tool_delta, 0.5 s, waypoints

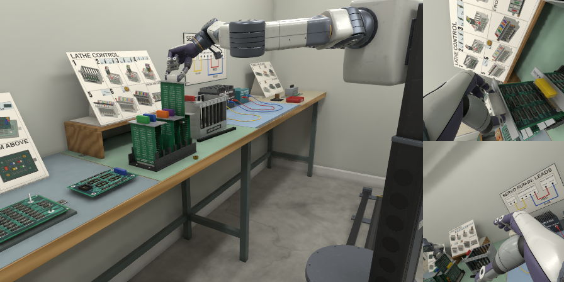R 505 -17 1576, -78 23 -58, -62 -32 72, 96, tips 15 -12 123, 21 106 124, 4 106 125, -13 107 122, -28 104 102. L -141 103 1133, -35 76 -55, 84 0 -54, 26, tips 15 -18 124, 14 -74 125, 7 -44 64, -10 -42 57, -22 -41 52. Base. Camera 1216, 0 29 96, 100 1 0

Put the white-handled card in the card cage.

R500500500t500500500 L490482405500500500485t502471492i505530491m500500499r500499499l501500500 B500500500
